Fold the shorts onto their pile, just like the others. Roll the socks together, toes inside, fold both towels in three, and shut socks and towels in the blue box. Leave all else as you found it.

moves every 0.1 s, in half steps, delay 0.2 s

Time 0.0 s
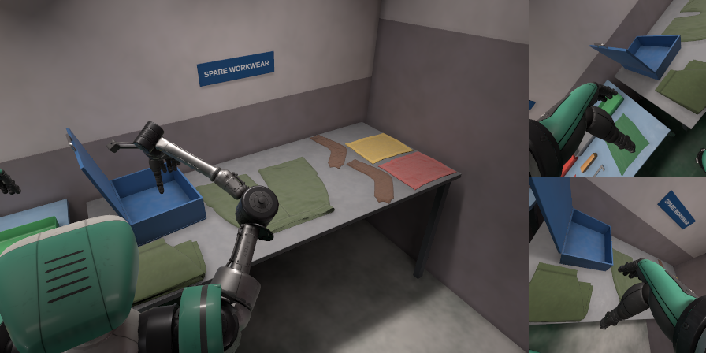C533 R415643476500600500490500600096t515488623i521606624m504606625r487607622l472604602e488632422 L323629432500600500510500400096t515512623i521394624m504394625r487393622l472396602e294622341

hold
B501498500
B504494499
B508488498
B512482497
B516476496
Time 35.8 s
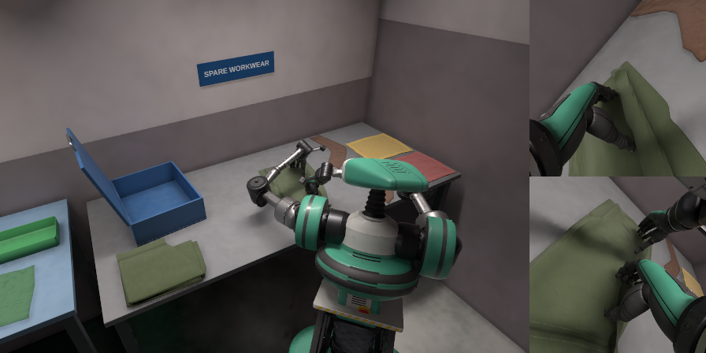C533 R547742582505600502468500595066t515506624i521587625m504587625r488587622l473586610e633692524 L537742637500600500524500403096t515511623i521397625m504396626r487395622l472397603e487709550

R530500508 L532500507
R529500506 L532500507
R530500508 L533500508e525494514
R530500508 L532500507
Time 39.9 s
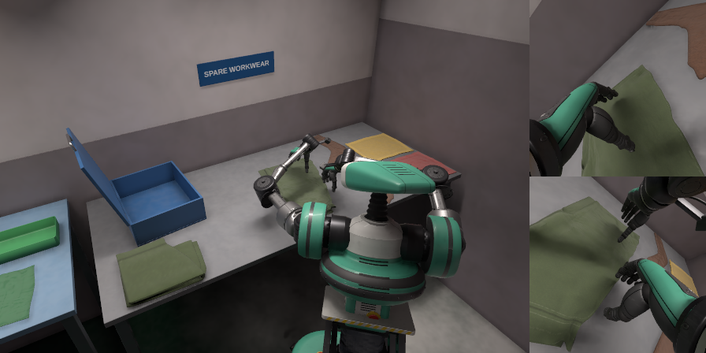C533 R566730585500600500468500595066t515506624i521587625m504587625r488587622l473586610e650687523 L535730630498600505537505407096t515511623i521397625m504395625r487395622l472397603e492705541

R533500516500508500500 B495493522
R533500516500508500500 B495492522
R536500516500510500500 B494492523
R537500518500510500500 B494491524
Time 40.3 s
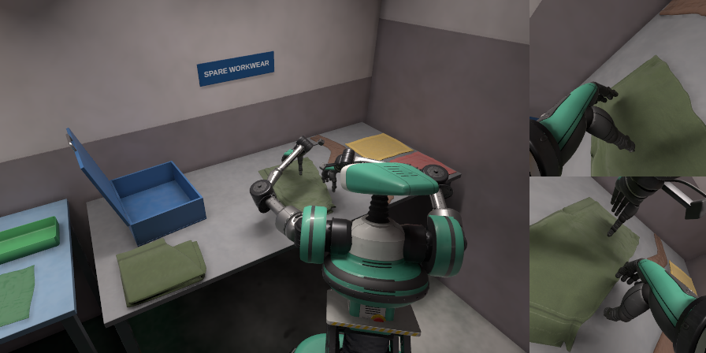C533 R566730585500600500468500595066t515506624i521587625m504587625r488587622l473586610e651687524 L526730625498600505543505410096t515511623i521397625m504395625r487395622l472397603e488705533

R537498518500510500500 B494491525
R537498518500510500500 B494491525
R540500518500510500500 B494492525
R537500518500510500500 B494491526
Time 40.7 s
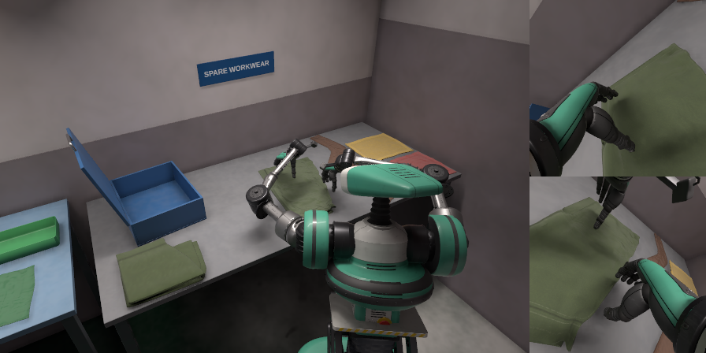C533 R566730585500600500468500595066t515506624i521587625m504587625r488587622l473586610e651687526 L517730619498600505549505413096t515511623i521397625m504395625r487395622l472397603e485705524

R537498518500510500500 B494491526
R540500518500510500500 B494491526
R542498517500512500500 B494491526
R540500518500512500500 B493491527
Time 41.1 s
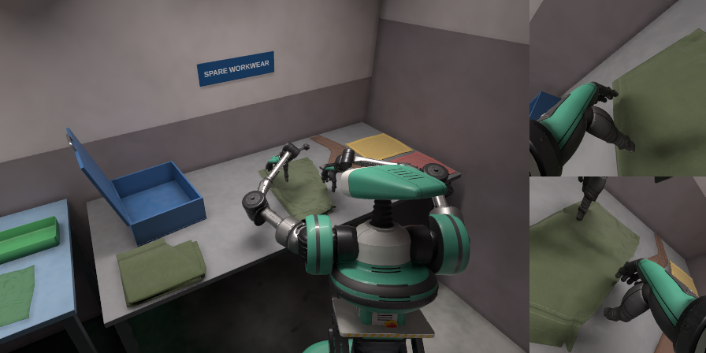C533 R566730585500600500468500595066t515506624i521587625m504587625r488587622l473586610e652687527 L507730611497600504555505416096t515511623i521397625m504395625r487395622l472397603e482705514

R538498519502510499500 B493491527
R541498520502510499500 B493491527
R540498518500510500500 B494490527
R542500521499512498500 B494490527
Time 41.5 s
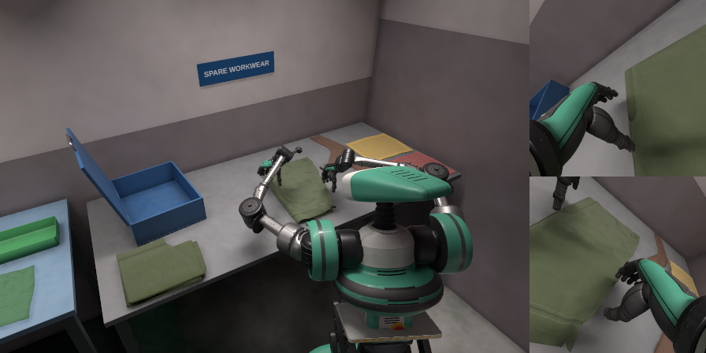C533 R565730585500600500468500595066t515506624i521587625m504587625r488587622l473586610e653687529 L497730602497600504561505421096t515511623i521397625m504395625r487395622l472397603e479705503

R541498520500510500500 B494491527
R541498520500510500500 B493491527
R539498516500510500500 B493491527
R539500516500512500500 B494491526
